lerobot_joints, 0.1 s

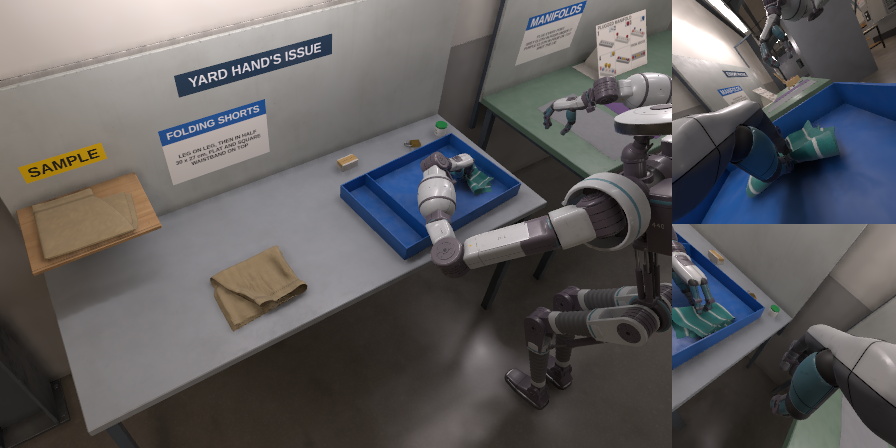R joints 143 82 -108 138 -111 67 -129, 560 -292 1045, 0 -1 -100, 98 19 0, 47, tips 22 24 153, 30 92 155, 6 92 155. L joints 71 43 -47 97 111 -61 -62, 684 68 860, 0 -45 -90, -1 90 -45, 0, tips 22 -46 153, 31 -64 155, 5 -64 154. Torso joints 417. Base. Camera -320 1522 2328, 54 -41 -73, -58 -81 2
{"right_j1.pos": 142.9, "right_j2.pos": 81.6, "right_j3.pos": -107.6, "right_j4.pos": 138.2, "right_j5.pos": -110.9, "right_j6.pos": 66.7, "right_j7.pos": -129.5, "right_grip.pos": 40, "right_thumb_x.pos": 21.6, "right_thumb_y.pos": 24.1, "right_thumb_z.pos": 153.4, "right_index_x.pos": 30.0, "right_index_y.pos": 91.7, "right_index_z.pos": 154.8, "right_middle_x.pos": 5.8, "right_middle_y.pos": 92.1, "right_middle_z.pos": 154.6, "left_j1.pos": 70.9, "left_j2.pos": 43.2, "left_j3.pos": -47.2, "left_j4.pos": 97.0, "left_j5.pos": 110.7, "left_j6.pos": -60.6, "left_j7.pos": -62.1, "left_grip.pos": 0, "left_thumb_x.pos": 22.4, "left_thumb_y.pos": -45.7, "left_thumb_z.pos": 153.4, "left_index_x.pos": 31.3, "left_index_y.pos": -64.4, "left_index_z.pos": 155.3, "left_middle_x.pos": 5.0, "left_middle_y.pos": -64.0, "left_middle_z.pos": 154.0, "t1.pos": 417.3, "forward.pos": 0.0, "left.pos": 0.0, "turn_left.pos": 0.0}

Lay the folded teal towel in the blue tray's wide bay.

{"right_j1.pos": 142.9, "right_j2.pos": 81.7, "right_j3.pos": -107.6, "right_j4.pos": 138.2, "right_j5.pos": -110.9, "right_j6.pos": 66.7, "right_j7.pos": -129.5, "right_grip.pos": 40, "right_thumb_x.pos": 21.5, "right_thumb_y.pos": 24.2, "right_thumb_z.pos": 153.4, "right_index_x.pos": 30.0, "right_index_y.pos": 91.6, "right_index_z.pos": 154.8, "right_middle_x.pos": 5.8, "right_middle_y.pos": 92.9, "right_middle_z.pos": 154.6, "left_j1.pos": 72.8, "left_j2.pos": 43.5, "left_j3.pos": -49.3, "left_j4.pos": 98.2, "left_j5.pos": 107.0, "left_j6.pos": -61.0, "left_j7.pos": -58.7, "left_grip.pos": 0, "left_thumb_x.pos": 25.7, "left_thumb_y.pos": -81.1, "left_thumb_z.pos": 137.7, "left_index_x.pos": 28.1, "left_index_y.pos": -40.3, "left_index_z.pos": 143.3, "left_middle_x.pos": 6.5, "left_middle_y.pos": -53.2, "left_middle_z.pos": 148.2, "t1.pos": 417.3, "forward.pos": 0.1, "left.pos": 0.0, "turn_left.pos": 0.0}
